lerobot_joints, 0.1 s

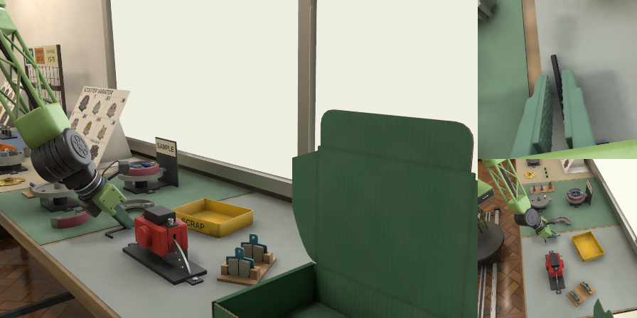R joints 0 39 114 87 30 48, 868 116 3, 37 49 -79, 80 -61 -1, 12. Torso joints 538. Base. Camera 1285 -922 395, -15 97 -21, 99 15 -2
{"j1.pos": 0.2, "j2.pos": 39.2, "j3.pos": 114.1, "j4.pos": 86.7, "j5.pos": 29.6, "j6.pos": 47.6, "grip.pos": 11, "t1.pos": 538.4, "forward.pos": 0.0, "left.pos": 0.0, "turn_left.pos": 0.0}

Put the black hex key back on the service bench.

{"j1.pos": 0.2, "j2.pos": 39.1, "j3.pos": 114.1, "j4.pos": 86.5, "j5.pos": 29.6, "j6.pos": 47.9, "grip.pos": 19, "t1.pos": 538.3, "forward.pos": 0.0, "left.pos": -0.1, "turn_left.pos": 0.0}
